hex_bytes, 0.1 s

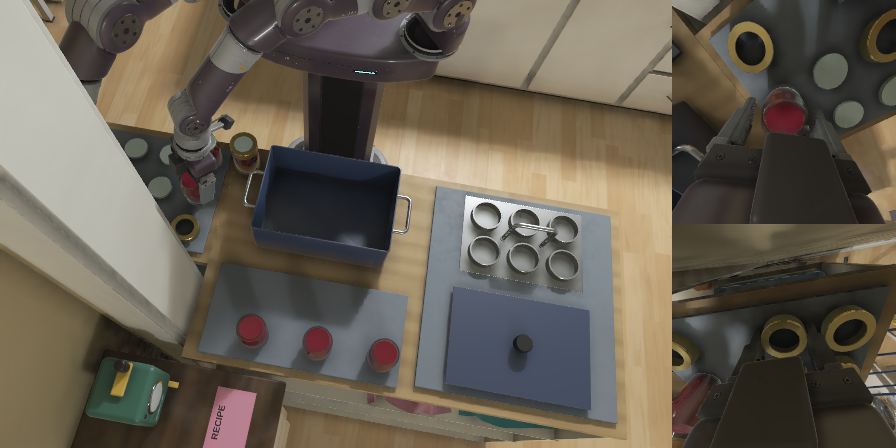R -438 1058 462, 1 100 1, -99 0 14, 59. L -254 1018 522, -14 98 -11, -61 0 79, 78. Base. Camera 1080, 4 92 39, 100 -4 0

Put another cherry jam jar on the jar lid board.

7FF8027CA80080080077A8207DF7368027FF7F22BC800800800
